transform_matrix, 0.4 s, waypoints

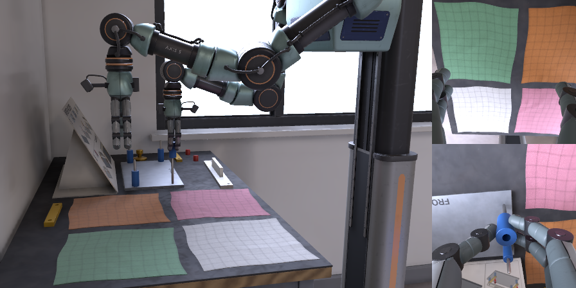R 450 -288 140, 1 3 -100, 0 100 3, 13, tips 0 -15 145, 12 14 147, -12 16 146. L 613 99 242, 0 0 -100, 0 -100 0, 126, tips 0 75 145, 12 -74 147, -12 -74 147. Base. Camera 619 1135 426, -21 -96 -19, -98 21 1
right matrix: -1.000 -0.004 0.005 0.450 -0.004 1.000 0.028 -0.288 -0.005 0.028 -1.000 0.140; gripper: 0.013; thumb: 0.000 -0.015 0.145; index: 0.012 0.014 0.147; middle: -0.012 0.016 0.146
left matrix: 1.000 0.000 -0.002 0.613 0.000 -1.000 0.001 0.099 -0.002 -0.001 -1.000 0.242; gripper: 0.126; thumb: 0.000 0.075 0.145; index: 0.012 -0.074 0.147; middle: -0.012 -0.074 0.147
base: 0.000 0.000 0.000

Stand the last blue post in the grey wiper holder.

right matrix: -1.000 -0.004 0.006 0.450 -0.004 1.000 0.028 -0.287 -0.006 0.028 -1.000 0.129; gripper: 0.000; thumb: 0.000 0.000 0.138; index: 0.012 0.001 0.142; middle: -0.012 0.003 0.142
left matrix: 1.000 0.000 -0.003 0.613 0.000 -1.000 0.001 0.099 -0.003 -0.001 -1.000 0.242
